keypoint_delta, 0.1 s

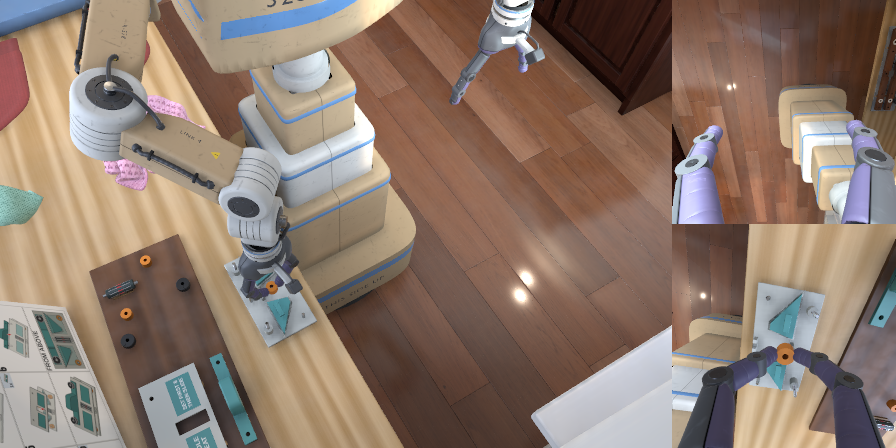R -121 968 441, 0 100 1, -79 0 -61, 14, tips 0 -14 146, 0 16 146. L 264 807 760, 0 100 0, -87 0 -50, 126, tips 0 75 146, 0 -74 147. Base. Camera 1778, -1 86 50, 100 1 0

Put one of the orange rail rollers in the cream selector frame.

R537513483490499490512499506t500512495i500482493 L501500500499500500499501500 B500500500
